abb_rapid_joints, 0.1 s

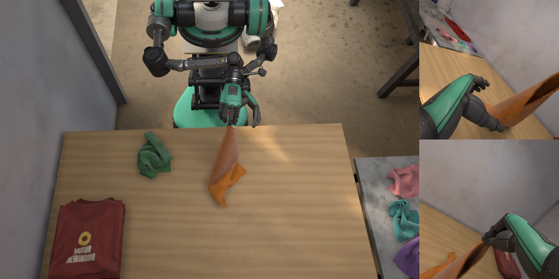R joints 102 6 -74 86 24 -95 73, 609 70 1178, 53 -8 -84, 84 -10 54, 0, tips 14 45 125, 23 48 125, 5 51 128, -13 47 121, -28 49 109. L joints -1 19 -25 136 -40 -60 128, 500 137 980, 86 -45 -23, -47 -89 0, 90, tips 15 6 125, 21 -99 126, 4 -99 125, -13 -99 122, -28 -98 105. Torso joints 240. Base. Camera 1116 -27 2176, -40 1 -92, 2 100 0
T_ROB_R: MoveAbsJ [102.0,6.1,-73.6,86.2,23.6,-94.9,73.1], vmax, fine, tool0;
T_ROB_R: g_MoveTo 0.0;
T_ROB_R: Set_thumb [13.7,45.2,124.9];
T_ROB_R: Set_index [23.3,48.1,125.0];
T_ROB_R: Set_middle [4.5,51.1,128.3];
T_ROB_R: Set_ring [-12.8,47.3,121.2];
T_ROB_R: Set_little [-27.8,48.8,109.3];
T_ROB_L: MoveAbsJ [-1.1,18.9,-25.1,136.1,-39.9,-59.5,128.3], vmax, fine, tool0;
T_ROB_L: g_MoveTo 90.1;
T_ROB_L: Set_thumb [14.7,6.0,124.6];
T_ROB_L: Set_index [21.1,-99.4,125.8];
T_ROB_L: Set_middle [3.9,-98.9,125.5];
T_ROB_L: Set_ring [-12.8,-99.4,122.0];
T_ROB_L: Set_little [-27.6,-98.3,105.5];
Set_torso [239.6];
Set_base [0.0,0.0,0.0];

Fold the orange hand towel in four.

T_ROB_R: MoveAbsJ [102.0,6.4,-73.5,86.4,23.6,-94.9,73.0], vmax, fine, tool0;
T_ROB_R: Set_thumb [17.2,69.1,115.1];
T_ROB_R: Set_index [19.2,35.3,119.3];
T_ROB_R: Set_middle [4.9,39.9,122.2];
T_ROB_R: Set_ring [-12.8,47.1,121.1];
T_ROB_L: MoveAbsJ [1.9,15.9,-30.9,132.2,-49.1,-65.5,133.7], vmax, fine, tool0;
T_ROB_L: g_MoveTo 93.2;
T_ROB_L: Set_thumb [15.5,7.7,124.6];
T_ROB_L: Set_index [21.1,-100.9,125.8];
T_ROB_L: Set_middle [3.9,-101.4,125.5];
T_ROB_L: Set_ring [-12.0,-101.8,122.0];
T_ROB_L: Set_little [-27.6,-101.0,104.6];
Set_base [-0.2,-0.2,0.0];
